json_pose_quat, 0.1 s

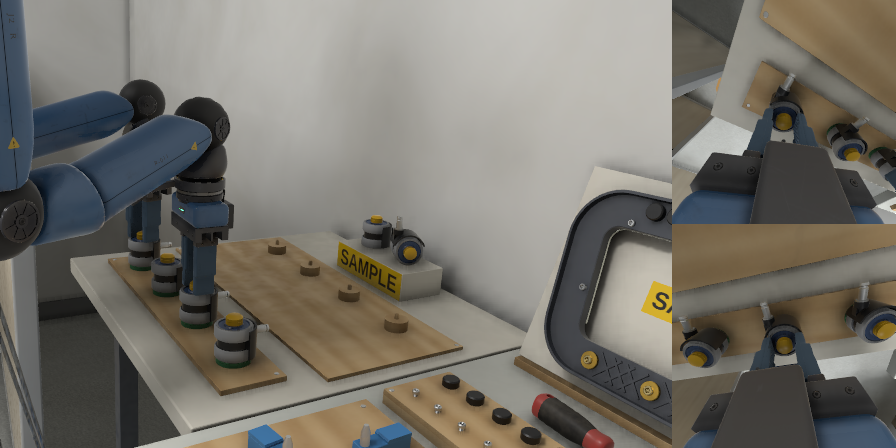R 354 -62 67, 0 0 -100, 1 -100 0, 32. L 353 199 66, 0 0 -100, 34 -94 1, 32. Base. Camera 19 -932 417, 52 81 -27, 85 -52 7
{"right": {"position": [0.354, -0.062, 0.067], "rotation": [0.001, -1.000, -0.004, 0.001], "gripper": 0.032}, "left": {"position": [0.353, 0.199, 0.066], "rotation": [0.003, 0.985, 0.171, 0.001], "gripper": 0.032}, "base": [0.000, 0.000, 0.000]}

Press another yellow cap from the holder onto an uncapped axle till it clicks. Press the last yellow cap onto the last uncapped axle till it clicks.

{"right": {"position": [0.354, -0.063, 0.068]}, "left": {"position": [0.353, 0.199, 0.068]}}
